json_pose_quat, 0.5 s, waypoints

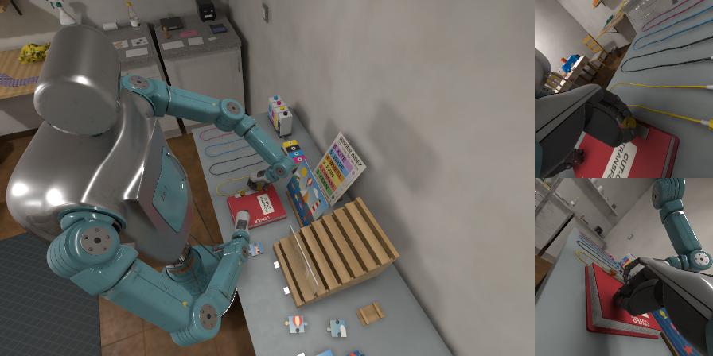R 321 55 37, 12 50 -86, 19 84 51, 0, tips 15 48 122, 24 52 126, 7 52 126. L 393 201 47, 0 -1 -100, 95 -31 1, 19, tips 17 -29 124, 24 -64 125, 7 -63 125. Base. Camera 362 -462 1020, 6 59 -80, 100 -8 1
{"right": {"position": [0.321, 0.055, 0.037], "rotation": [0.030, 0.110, 0.958, 0.264], "gripper": 0.000, "thumb": [0.015, 0.048, 0.122], "index": [0.024, 0.052, 0.126], "middle": [0.007, 0.052, 0.126]}, "left": {"position": [0.393, 0.201, 0.047], "rotation": [0.005, 0.809, 0.588, -0.001], "gripper": 0.019, "thumb": [0.017, -0.029, 0.124], "index": [0.024, -0.064, 0.125], "middle": [0.007, -0.063, 0.125]}, "base": [0.000, 0.000, 0.000]}

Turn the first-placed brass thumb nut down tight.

{"right": {"position": [0.321, 0.053, 0.028], "rotation": [0.030, 0.112, 0.960, 0.257], "thumb": [0.016, 0.047, 0.122], "index": [0.023, 0.048, 0.124], "middle": [0.006, 0.047, 0.124]}, "left": {"position": [0.391, 0.199, 0.046], "rotation": [0.004, 0.489, 0.872, -0.003], "gripper": 0.028, "thumb": [0.017, -0.025, 0.124], "index": [0.024, -0.068, 0.125], "middle": [0.007, -0.067, 0.124]}}
